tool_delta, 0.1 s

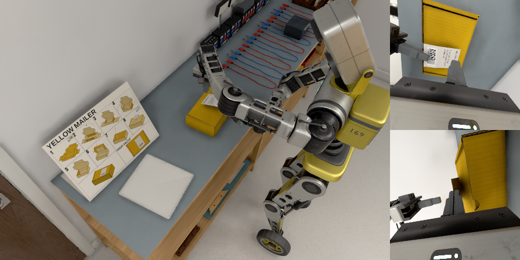R 136 1083 961, -69 13 71, 12 99 -7, 0. L 48 1019 987, 0 100 0, -86 0 50, 0. Base. Camera 1184, 0 80 60, 100 0 0

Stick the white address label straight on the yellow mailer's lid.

R500515502500500500501 L488501528500500500501 B500500500
